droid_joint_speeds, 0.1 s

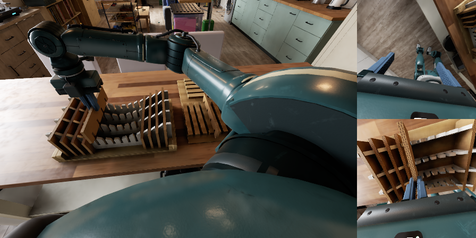R joints 85 23 -77 80 84 -100 94, 527 -101 137, 0 0 -100, -63 -77 0, 7. L joints 126 62 -91 123 121 -106 65, 318 243 295, 0 0 -100, 0 -100 0, 110. Torso joints 455. Base. Head -46 49. Camera 84 -56 465, 46 -47 -75, -72 -70 0

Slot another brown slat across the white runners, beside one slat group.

[-0.10, 0.00, -0.03, -0.03, -0.08, 0.09, -0.04, 1.00, 0.00, 0.00, 0.00, 0.00, 0.00, 0.00, 0.00, 0.00, 0.000, 0.000, 0.000, 0.00, 0.00, 0.00]
